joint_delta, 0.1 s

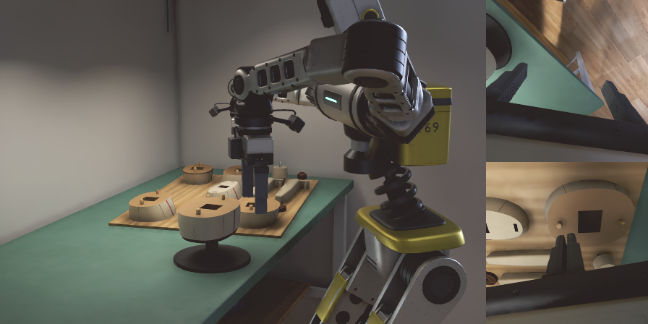R joints 116 116 -108 82 -101 95 -17, 184 -668 106, 0 1 -100, -26 -97 -1, 3. L joints 132 54 -124 132 -71 76 -112, 320 200 199, 0 0 -100, 0 100 0, 110. Torso joints 378. Base. Camera 566 1414 524, -18 -96 -20, -98 18 0

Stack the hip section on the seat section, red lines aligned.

R512472473399500470517503 B500500500
